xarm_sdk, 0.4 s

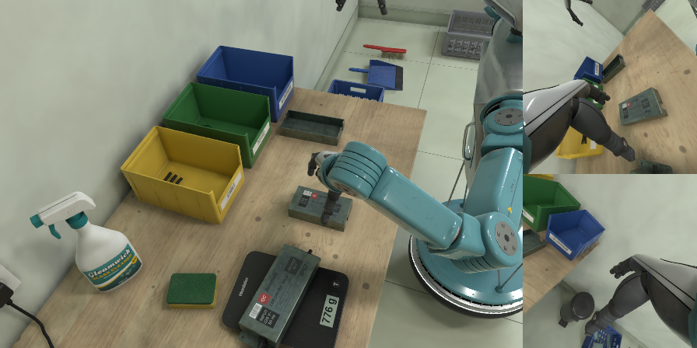R 521 -44 1121, 0 0 -100, 100 0 0, 96, tips 15 -12 123, 21 106 124, 4 106 125. L 456 513 1029, 25 10 -96, -44 90 -2, 96, tips 15 12 123, 21 -104 125, 4 -106 126. Camera 303 1004 1697, 33 -57 -76, -92 -39 -10
right.set_servo_cartesian([521.2, -44.1, 1120.5, 179.9, 0.0, 90.0])
right.set_gripper_position(850)
right.move_thumb(15.0, -12.0, 123.1)
right.move_index(21.2, 105.6, 124.3)
right.move_middle(4.0, 106.3, 125.3)
left.set_servo_cartesian([456.2, 513.4, 1029.3, -178.8, 15.6, -153.9])
left.set_gripper_position(850)
left.move_thumb(15.2, 11.8, 123.2)
left.move_index(20.8, -104.0, 124.8)
left.move_middle(4.0, -105.8, 125.8)

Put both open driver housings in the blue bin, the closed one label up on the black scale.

right.set_servo_cartesian([521.1, -44.3, 1120.4, 179.9, 0.0, 90.0])
left.set_servo_cartesian([454.4, 484.0, 1003.0, -179.3, 17.0, -170.8])
left.move_thumb(15.2, 12.4, 122.8)
left.move_index(20.8, -106.1, 124.6)
left.move_middle(4.5, -105.3, 125.7)
